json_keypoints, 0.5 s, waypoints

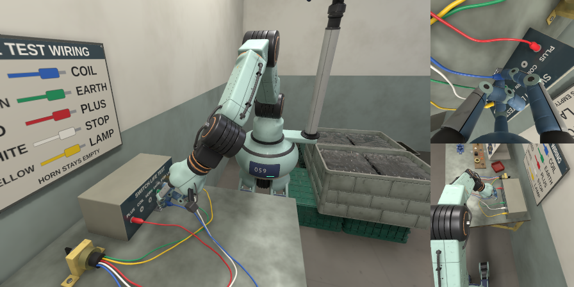R 553 -242 855, -1 -62 -79, -1 -79 62, 16, tips 0 28 102, 10 1 145, -10 1 145. Base. Camera 959 5 1204, -89 -24 -38, -26 97 -2
{"arm": {"points": [554.0, -167.8, 950.1, 553.6, -227.6, 844.5, 553.1, -255.7, 866.5], "thumb": [0.0, 27.7, 101.6], "index": [9.9, 0.5, 144.8], "middle": [-9.9, 0.8, 145.0]}, "base": [0.0, 0.0, 0.000]}

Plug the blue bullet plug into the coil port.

{"arm": {"points": [554.0, -167.6, 950.1, 553.7, -228.8, 845.7, 553.2, -254.0, 865.4], "thumb": [0.0, 27.6, 101.6], "index": [-7.0, -2.4, 134.9], "middle": [6.1, -3.2, 134.9]}, "base": [0.0, 0.2, 0.001]}
